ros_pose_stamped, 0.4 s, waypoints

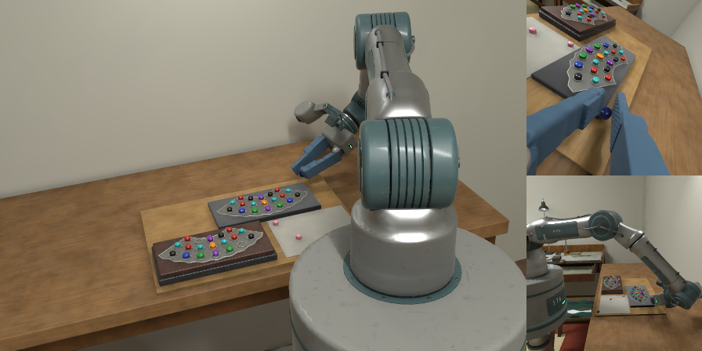R 622 136 53, -41 77 -49, 84 53 13, 14. Base. Camera -724 154 755, 88 5 -47, 1 -100 -8
pose: {position: {x: 0.6215, y: 0.1356, z: 0.0531}, orientation: {x: -0.388, y: -0.772, z: -0.289, w: 0.412}}
gripper: {position: 0.0140}
base: {forward: 0.0000, left: 0.0000, turn_left: 0.000}

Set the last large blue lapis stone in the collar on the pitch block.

pose: {position: {x: 0.4910, y: 0.1970, z: 0.0761}, orientation: {x: -0.293, y: -0.812, z: -0.226, w: 0.451}}
gripper: {position: 0.0087}
